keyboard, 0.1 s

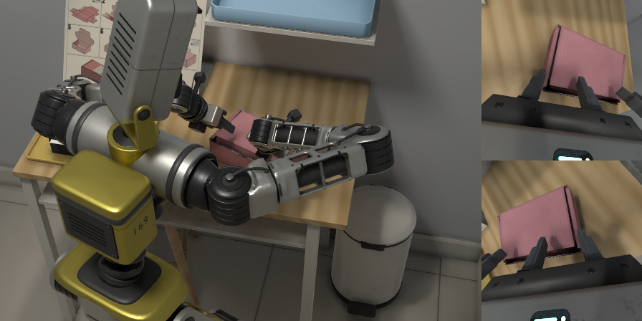R 76 1343 1377, 17 81 57, 81 21 -54, 55. L -67 1342 1469, 45 80 39, 83 -21 -52, 55. Base. Camera 1457, -1 71 71, 100 1 0

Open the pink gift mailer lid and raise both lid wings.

R> a1 f5 w1 L> d1 f5 s1
